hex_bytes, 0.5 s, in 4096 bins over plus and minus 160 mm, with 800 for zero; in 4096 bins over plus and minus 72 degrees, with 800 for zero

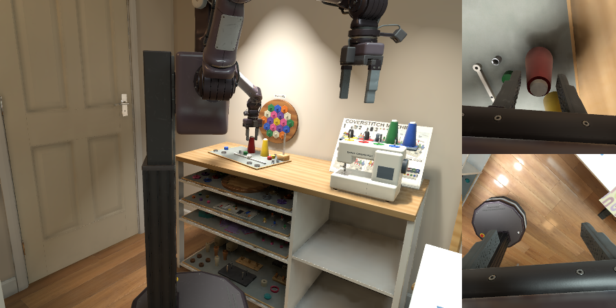R 310 50 793, 0 100 0, 15 0 -99, 110. L 139 394 1896, 0 100 0, 93 0 37, 47. Base. Camera 1251, 1 25 97, 100 -3 0

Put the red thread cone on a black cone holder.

8008008008008008000008017FF83980080080099F800800800
